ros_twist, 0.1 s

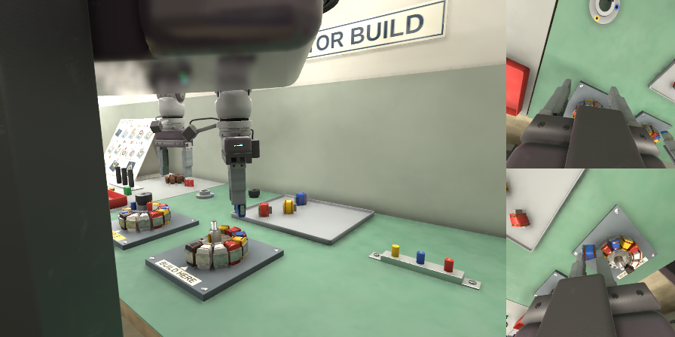R 324 -107 102, 0 -1 -100, -96 -27 0, 23. L 562 106 110, -1 0 -100, -32 -95 0, 71. Base. Camera -258 -197 259, 98 10 -17, 9 -100 -2

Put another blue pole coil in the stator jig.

right_twist: {linear: {x: -0.101, y: 0.161, z: -0.020}, angular: {x: -0.01, y: -0.06, z: 0.21}}
right_gripper: {position: 0.014}
left_twist: {linear: {x: 0.000, y: 0.000, z: 0.000}, angular: {x: 0.00, y: 0.00, z: 0.00}}
left_gripper: {position: 0.071}
cmd_vel: {linear: {x: 0.000, y: 0.000}, angular: {z: 0.00}}
